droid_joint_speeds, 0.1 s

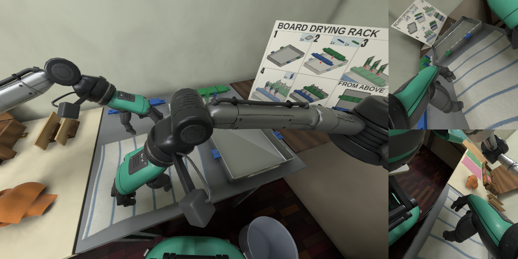R joints 96 24 -80 125 90 -63 -8, 295 108 56, 0 0 -100, -30 96 0, 62, tips 15 8 125, 24 85 126, 6 86 125, -10 40 66, -22 40 60. L joints 83 68 -62 116 102 -66 -30, 486 170 53, 0 0 -100, -30 95 0, 62, tips 15 -8 124, 24 -85 126, 6 -86 125, -10 -40 66, -22 -39 60. Torso joints 124. Base. Head 1 32. Camera 215 2 370, 65 2 -76, 2 -100 -1

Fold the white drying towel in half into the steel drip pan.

[-0.13, -0.06, -0.17, -0.04, -0.20, 0.08, 0.00, 0.35, 0.000, 0.000, 0.000, 0.000, 0.000, 0.000, 0.000, 0.000, 0.000, 0.000, 0.000, 0.000, 0.000, 0.000, 0.000, -0.16, 0.02, -0.05, -0.06, -0.03, 0.10, -0.14, 0.35, 0.000, 0.000, 0.000, 0.000, 0.000, 0.000, 0.000, 0.000, 0.000, 0.000, 0.000, 0.000, 0.000, 0.000, 0.000, 0.000, 0.000, 0.000, 0.00, 0.00, 0.00]
